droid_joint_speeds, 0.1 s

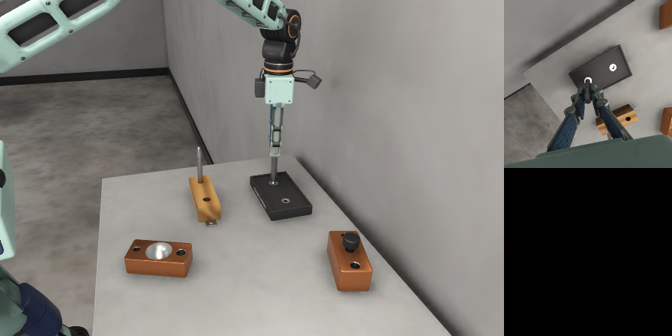R joints 12 58 35 68 -32 64 -130, 650 75 124, 0 0 -100, -43 -90 0, 15. Torso joints 409. Base. Camera 187 -650 528, 43 77 -47, 88 -48 1

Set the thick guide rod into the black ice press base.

[-0.21, -0.11, -0.42, 0.01, 0.39, -0.11, 1.87, 1.00, 0.000, 0.000, 0.000, 0.00]
